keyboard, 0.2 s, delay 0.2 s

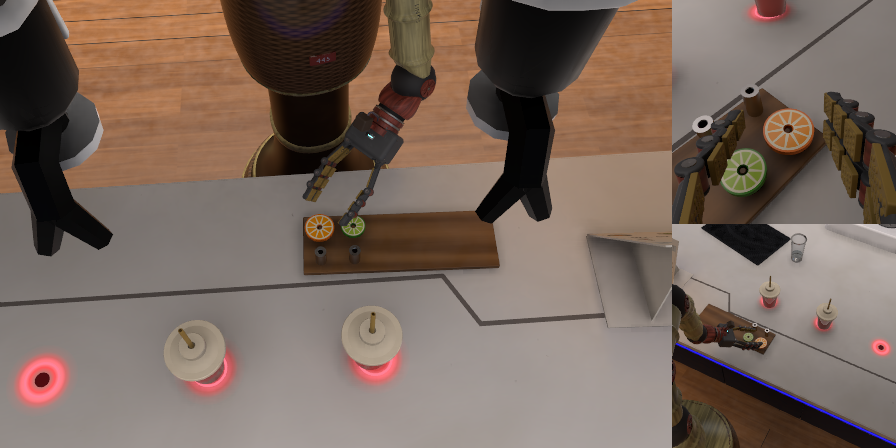R -28 1042 587, -56 53 -64, -75 2 67, 72. Camera 2049, -1 89 46, 100 2 0

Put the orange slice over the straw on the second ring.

-
